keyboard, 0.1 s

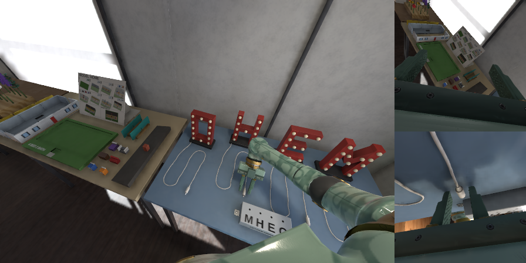R 223 667 294, -23 78 -58, 93 0 -38, 30. L -523 71 105, -38 29 88, 86 -23 45, 110. Base. Head -17 44. Camera 686, 0 70 72, 100 0 0

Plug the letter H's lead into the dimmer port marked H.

R> f1
